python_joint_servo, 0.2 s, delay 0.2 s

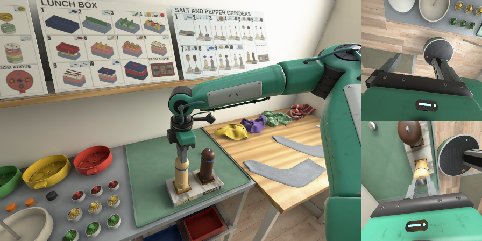R joints 127 41 -120 116 -67 75 157, 499 -183 196, 0 0 -100, -100 4 0, 25. L joints 139 80 -98 128 123 -116 55, 335 383 336, 0 0 -100, 0 -100 0, 110. Torso joints 602. Base. Head -22 30. Camera 138 -33 568, 80 -32 -50, -37 -93 0
right.servo_j([2.219, 0.718, -2.102, 2.027, -1.166, 1.314, 2.738])
right.gripper.move(0.025)
left.servo_j([2.429, 1.403, -1.713, 2.232, 2.155, -2.017, 0.956])
left.gripper.move(0.110)
torso.move(0.602)
base.move(0.000, 0.000, 0.000)
head.move(-0.382, 0.524)

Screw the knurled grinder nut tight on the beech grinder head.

right.servo_j([2.222, 0.715, -2.108, 2.028, -1.166, 1.310, 2.793])
right.gripper.move(0.000)
left.servo_j([2.428, 1.404, -1.713, 2.233, 2.154, -2.017, 0.956])
head.move(-0.382, 0.525)
